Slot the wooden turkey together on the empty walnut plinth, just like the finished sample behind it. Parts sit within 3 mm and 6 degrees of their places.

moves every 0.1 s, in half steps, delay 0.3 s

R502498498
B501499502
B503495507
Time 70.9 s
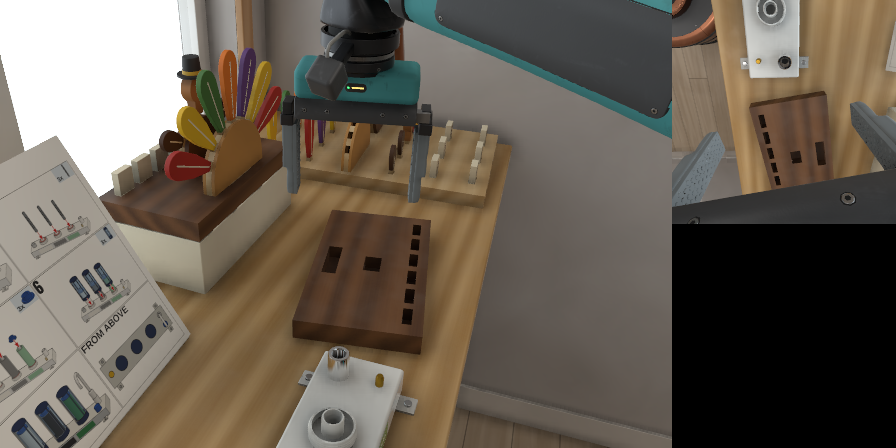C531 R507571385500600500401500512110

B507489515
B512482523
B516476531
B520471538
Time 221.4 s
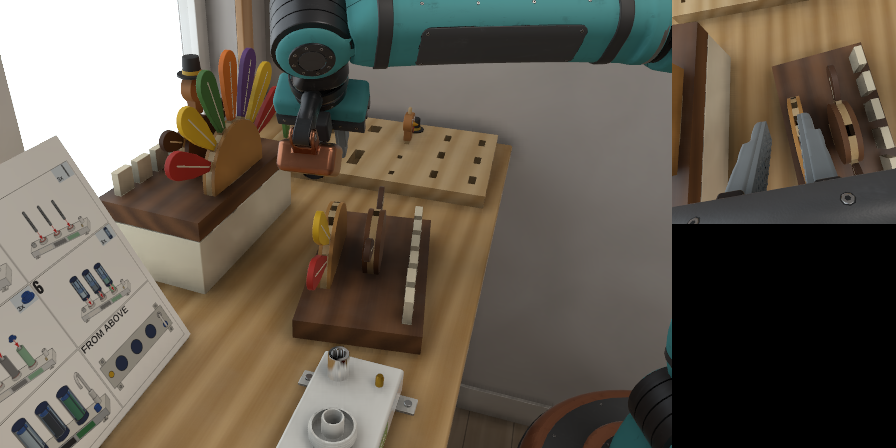C531 R502586450510585551598501479024

R504510643477504507500
R504512641477504507500
R503514641477502506500
R500516642477502506500
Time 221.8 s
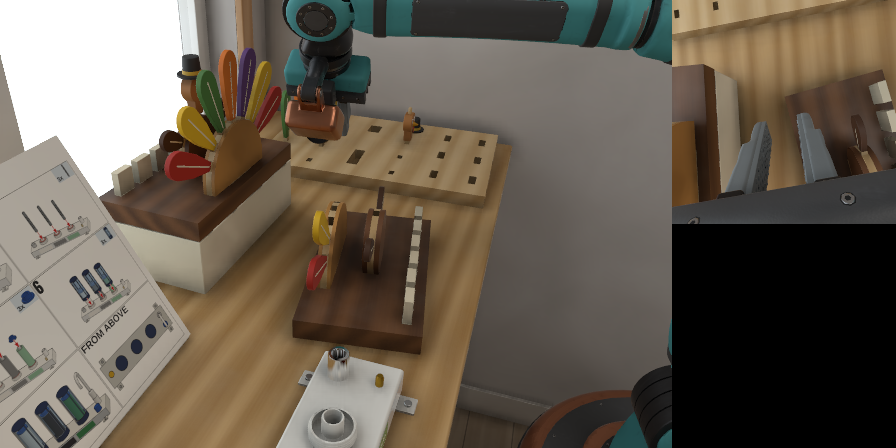C531 R503587470508591541597502477024

R499516643477504506500
R497516641477504506500
R495516640477504506500
R494516640477504506500
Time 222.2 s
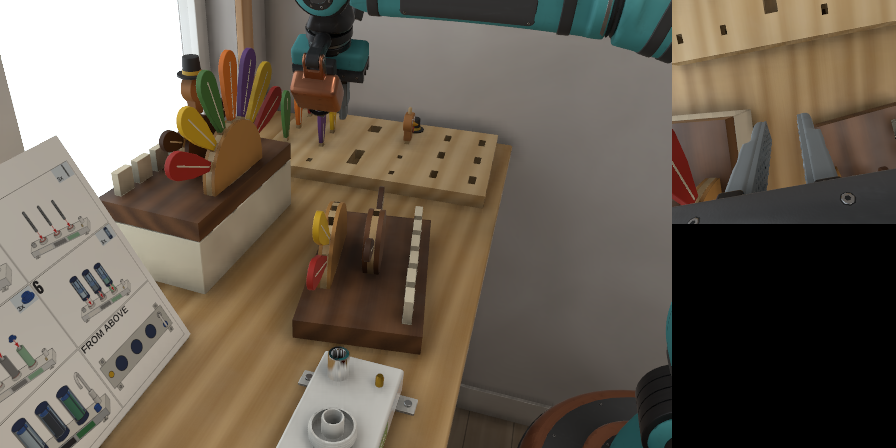C531 R503590492506596528597501475024

R493518639477504506500
R491518640476504505500
R490520638478504504500
R488520637482504503500
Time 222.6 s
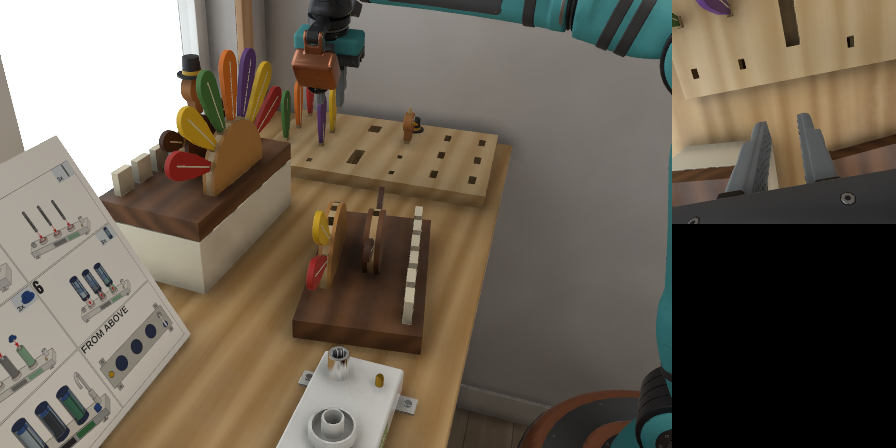C531 R502593514503599515596501473024

R487520629487504504500
R488518612490502503500
R490518583
R494514552
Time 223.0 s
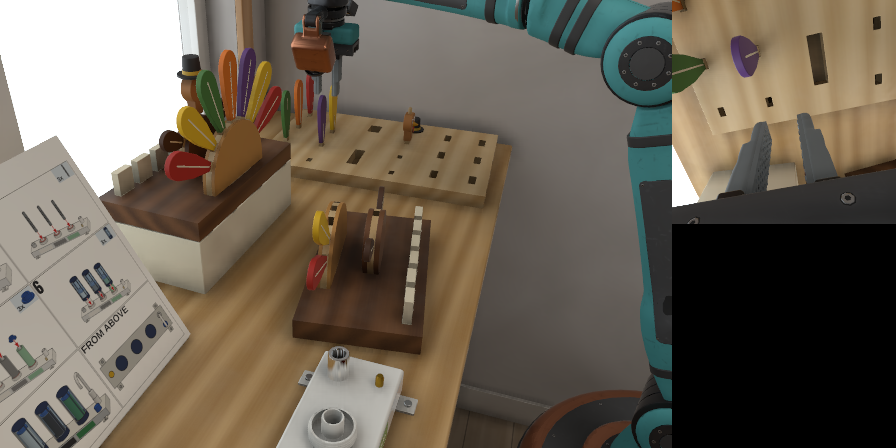C531 R500596537501600503596500470024

R497508524
hold
hold
hold
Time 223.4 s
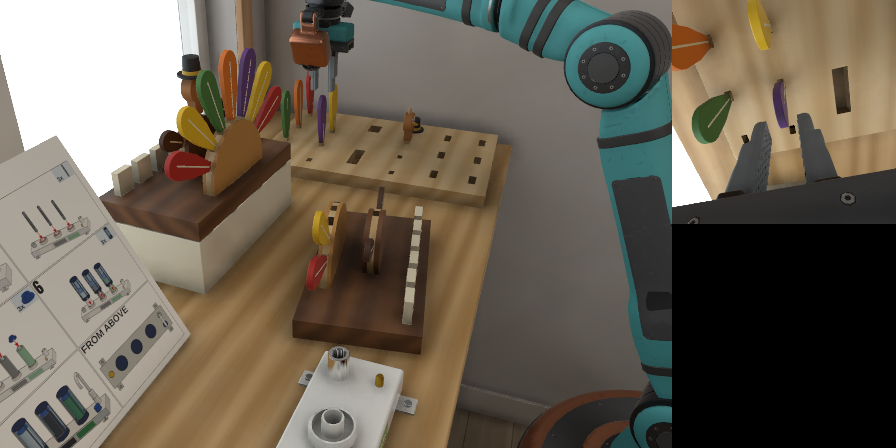C531 R498600550500600499595499470024

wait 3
R498496494
hold
hold
R501498496
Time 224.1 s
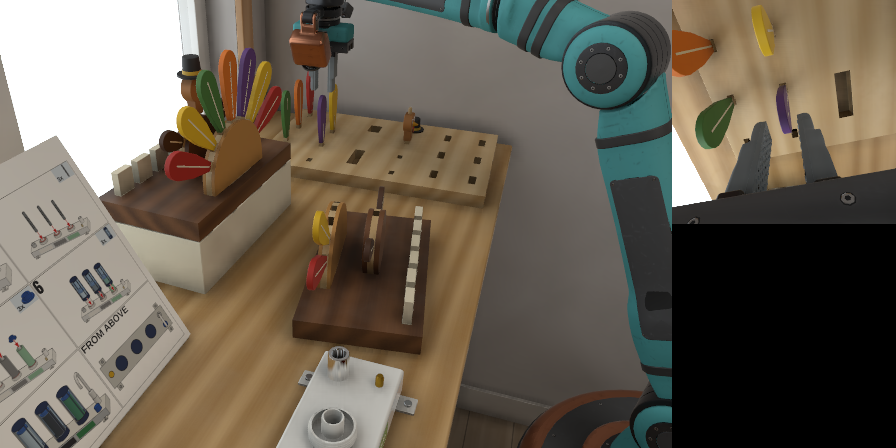C531 R498600551500600499595500470024

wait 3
R501504497
R501516497
R503534497
R503550497
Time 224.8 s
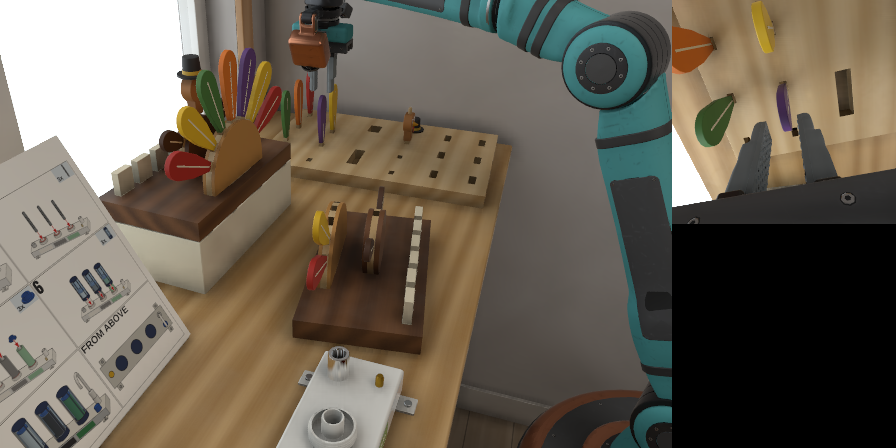C531 R498600550500600499595500470024

R503550495502500499500
R501538496
R501522496
hold
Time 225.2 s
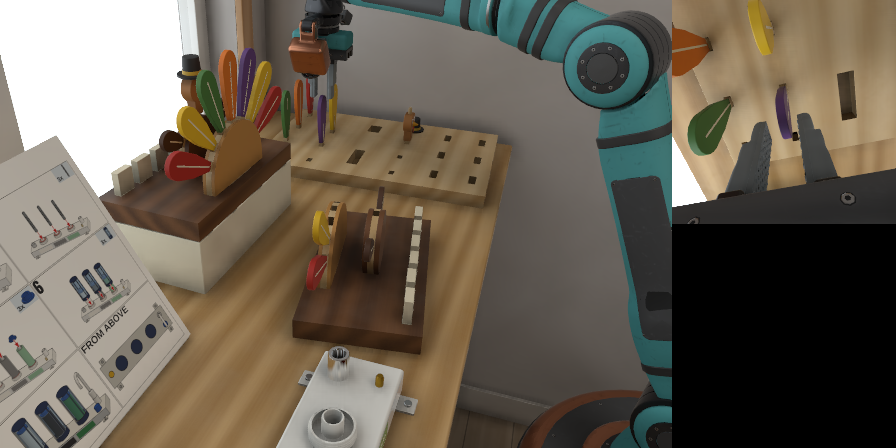C531 R498604550500600499595500470024

hold
R501498497500502500476
hold
hold
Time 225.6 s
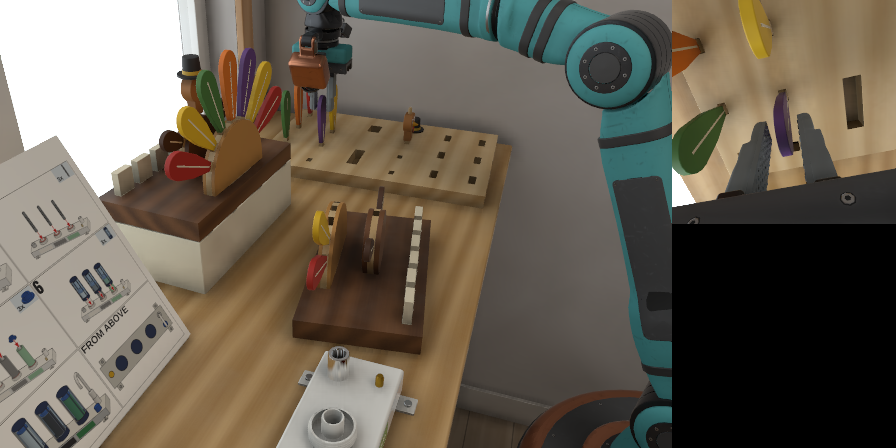C531 R498610550500600500595500470024

hold
R501494497
R501484497
R501470497
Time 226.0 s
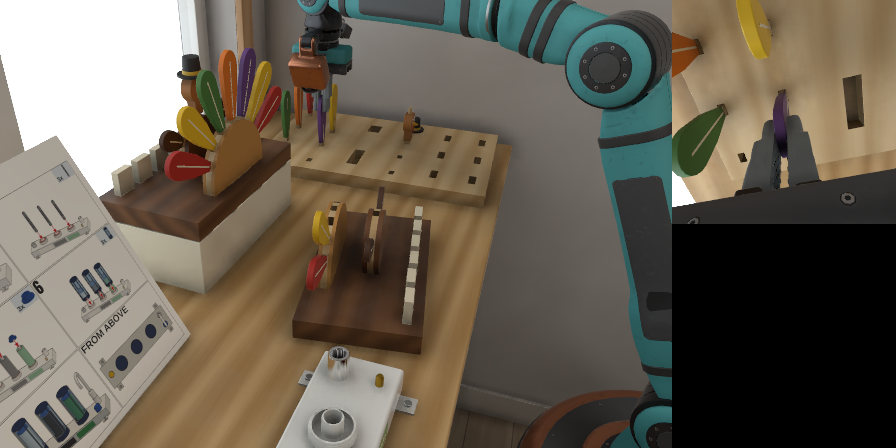C531 R498610550501600500595499469007

R503450495
R503436489
R502428468503498501500
R503430438
R503436405506498500500
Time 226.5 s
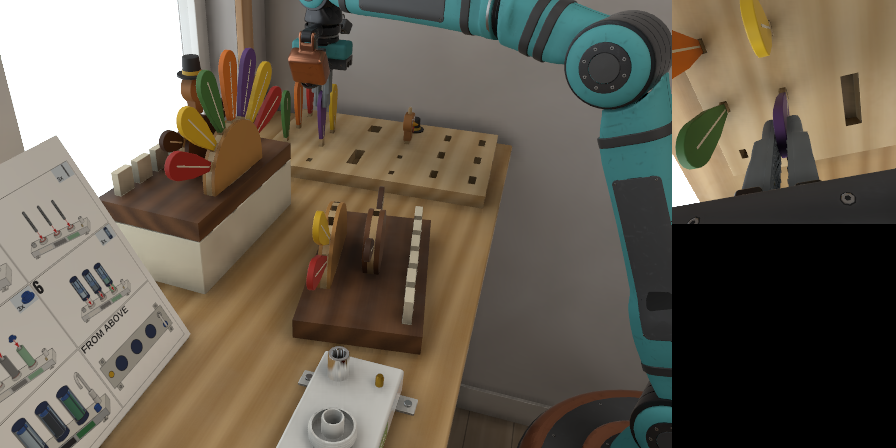C531 R498607550501600500595499469007

R505444379508496498500
R506452366511496496500
R506458358511496496500
R505462357514496498500
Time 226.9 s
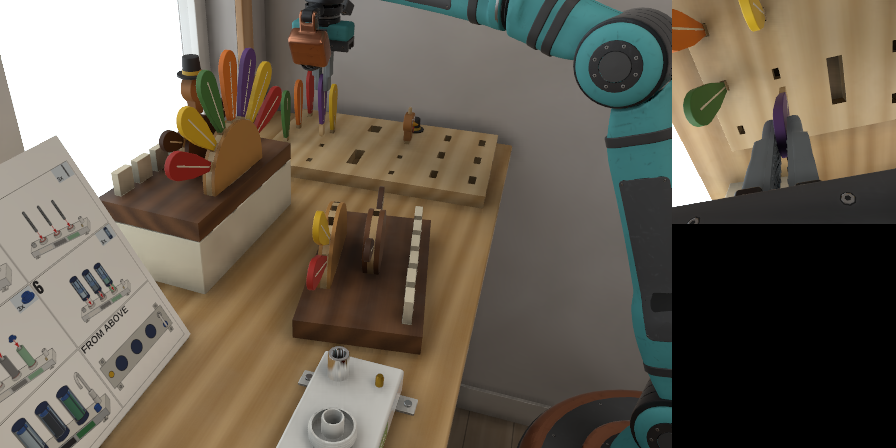C531 R498596543500600501595500470007

R505464355512496498500
R505468355514494498500
R504470353512494497500
R503470354513494496500
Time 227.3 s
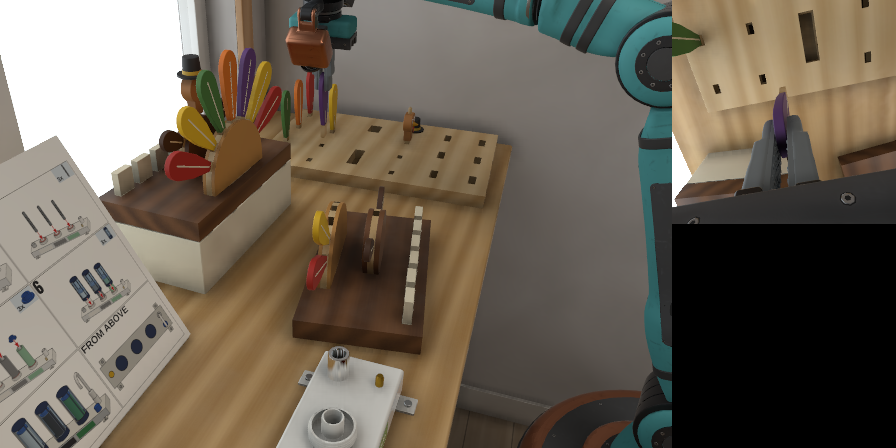C531 R499590522502600508596500472007

R504472354512496497500
R505474354512496497500
R506476354512496497500
R503476355512494497500
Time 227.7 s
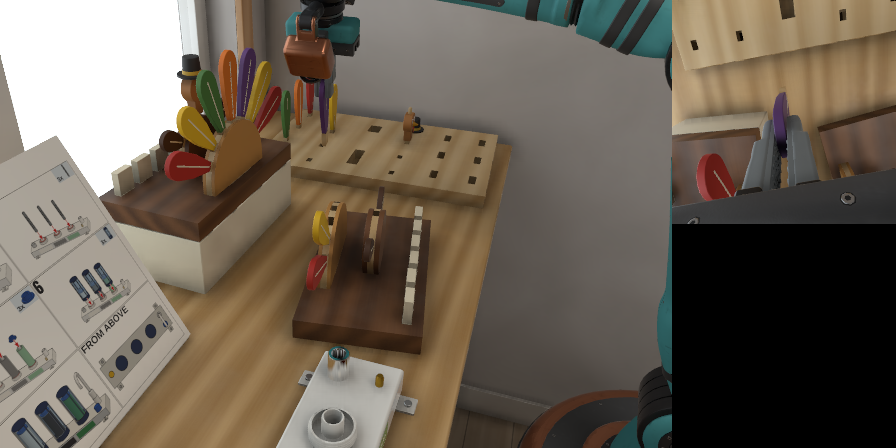C531 R499585499503599516597501475007

R503478353514494497500
R503480354514496497500
R504480354513496495500
R503484354511496495500
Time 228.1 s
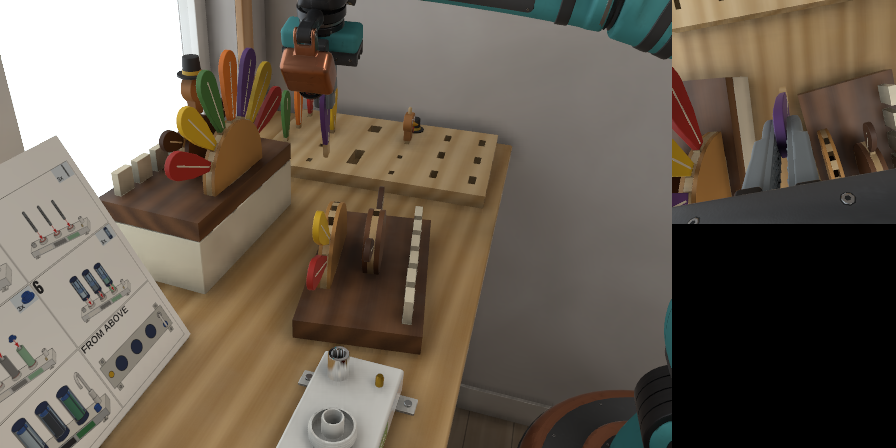C531 R499581476505597523597501477007

R504488356511496496500
R503492354509496496500
R505496360509496496500
R505504377
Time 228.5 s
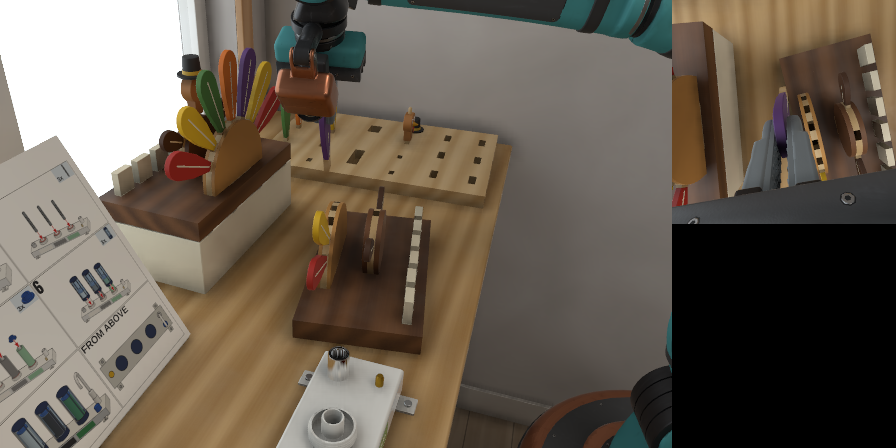C531 R500578453506595531598500480007

R504512404504498499500
R505518440
R505520473
R505516493
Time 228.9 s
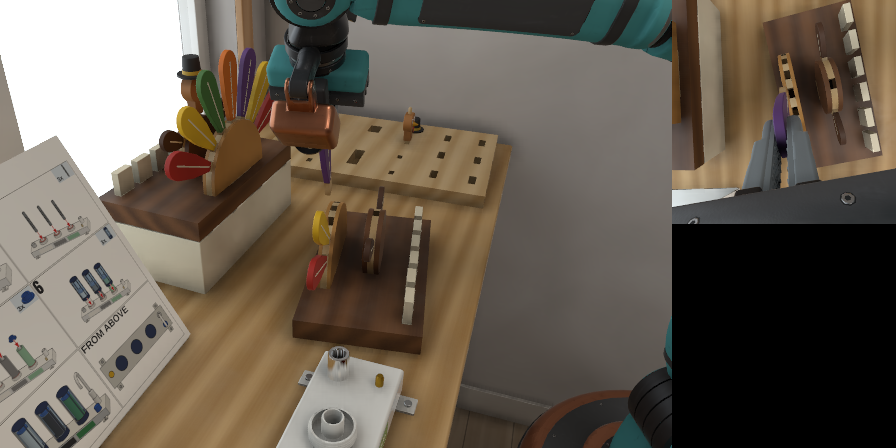C531 R500578430507593536598499482007

hold
R502502502
hold
hold
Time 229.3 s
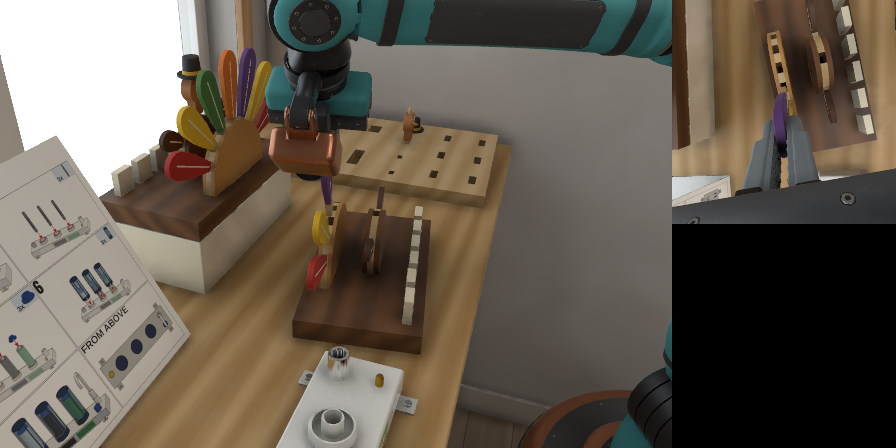C531 R500581423507593537598499482007

hold
hold
R503498506
hold
R505498505
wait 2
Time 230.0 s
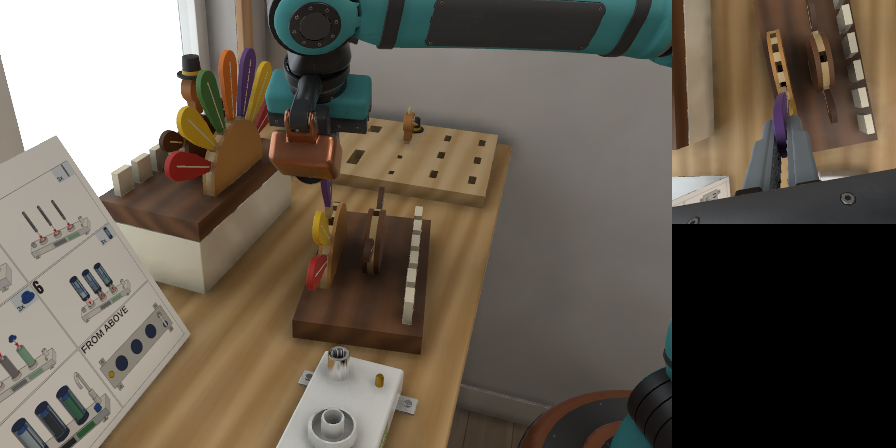C531 R500582423507593537598499482007

hold
hold
R502500502
R503504504
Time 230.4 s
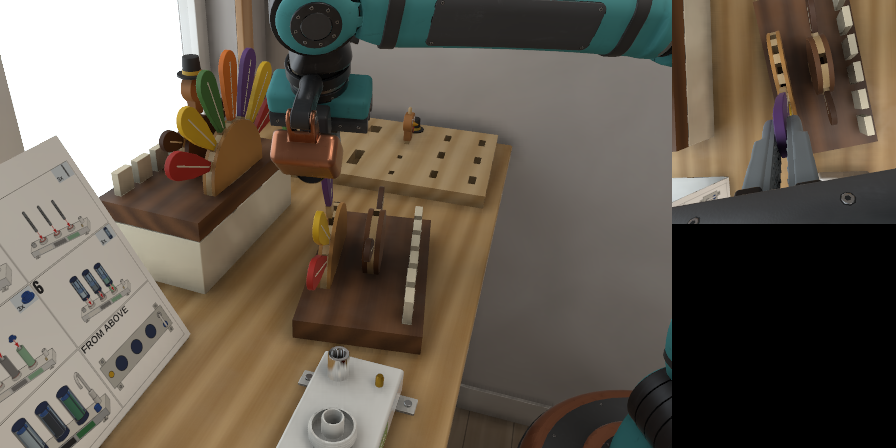C531 R500582423507593537598499482007

R503508504
R503510506
R503510506
R503510508
R503510508
R503510508
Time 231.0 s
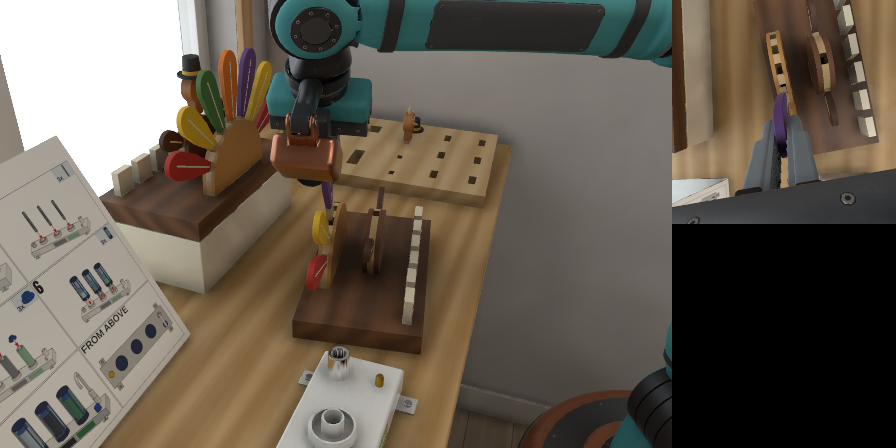C531 R500583424507593537598499482007

R503510506
R503510506
R503510506
R505512507
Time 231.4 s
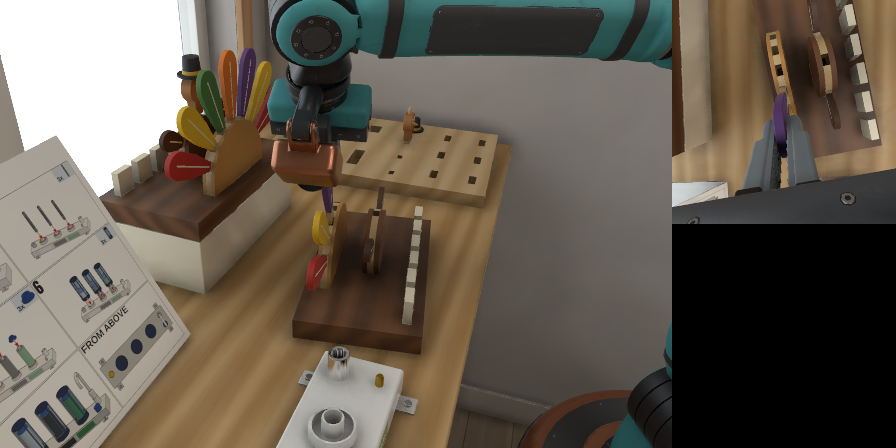C531 R500585424507593537598499482007

R505512507
R505510507
R503510506
R503510506
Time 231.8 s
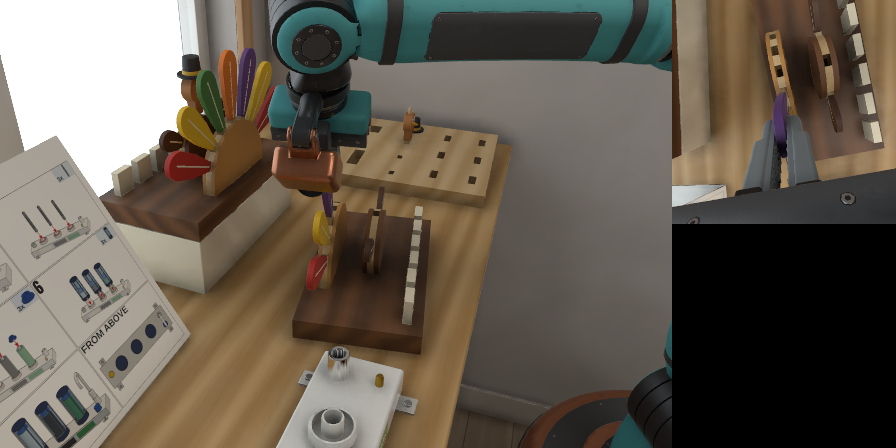C531 R501587425507593537598499482007

R503508506
hold
hold
hold
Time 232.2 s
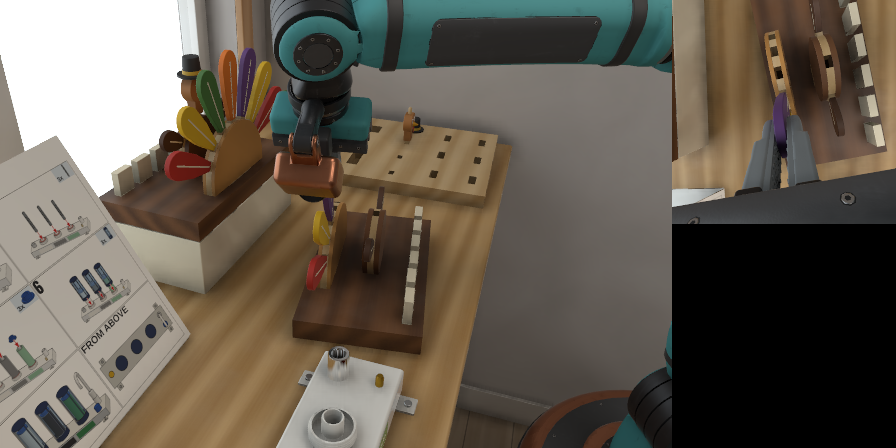C531 R501589426507593537598499482007

R502498502500500500513
hold
hold
hold
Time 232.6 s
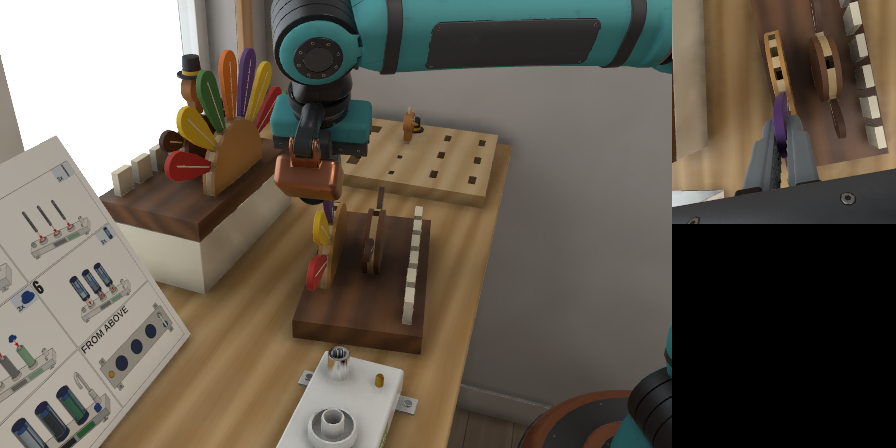C531 R501590426507593537598499482007

R502496500
R502486498
R501474492
R499456484
R498440478
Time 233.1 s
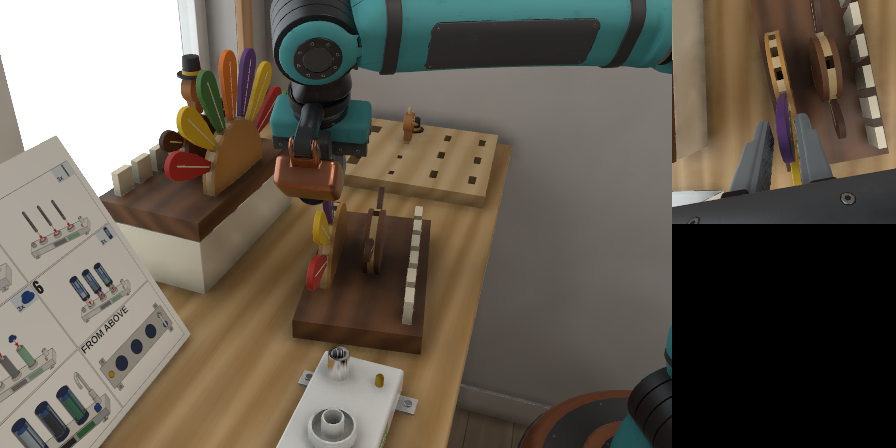C531 R501590426507593537598499482020

R499440486
R502448502500500500504
R506466535
R509478572498502500500
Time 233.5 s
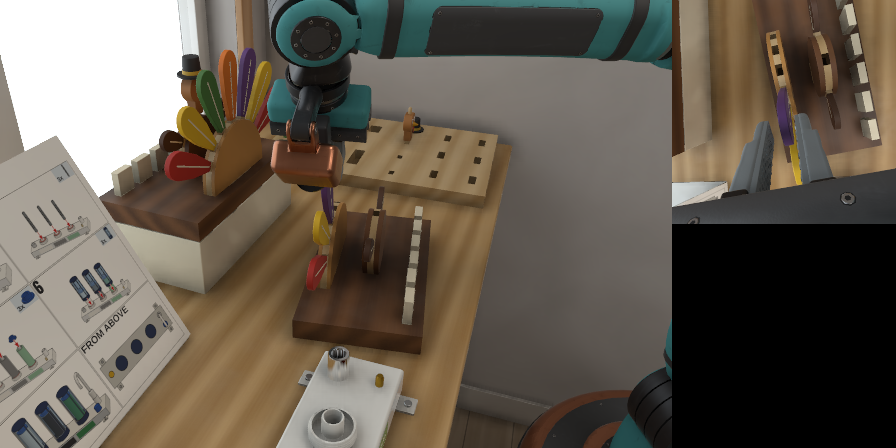C531 R500584424507593537598499482020

R511486606496502501500
R513492630492504503500
R513498644491504504500
R514502648489504504500
